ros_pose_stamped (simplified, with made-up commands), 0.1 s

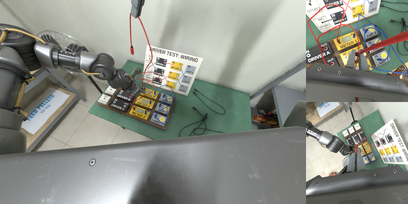R 501 8 597, 25 33 -91, 76 -65 -3, 3. L 496 22 201, 25 -47 -85, -89 -46 -1, 12. Base. Camera 114 -7 729, 49 -4 -87, -9 -100 0
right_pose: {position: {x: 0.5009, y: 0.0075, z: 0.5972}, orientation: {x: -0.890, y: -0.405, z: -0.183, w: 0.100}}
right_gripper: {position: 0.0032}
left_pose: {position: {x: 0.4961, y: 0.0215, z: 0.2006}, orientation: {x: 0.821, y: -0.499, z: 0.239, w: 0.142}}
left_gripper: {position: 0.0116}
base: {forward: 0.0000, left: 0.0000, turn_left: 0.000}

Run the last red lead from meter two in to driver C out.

right_pose: {position: {x: 0.5090, y: -0.0012, z: 0.5345}, orientation: {x: -0.926, y: -0.354, z: -0.111, w: 0.075}}
right_gripper: {position: 0.0000}
left_pose: {position: {x: 0.5134, y: 0.0485, z: 0.1624}, orientation: {x: 0.816, y: -0.510, z: 0.231, w: 0.144}}
left_gripper: {position: 0.0001}
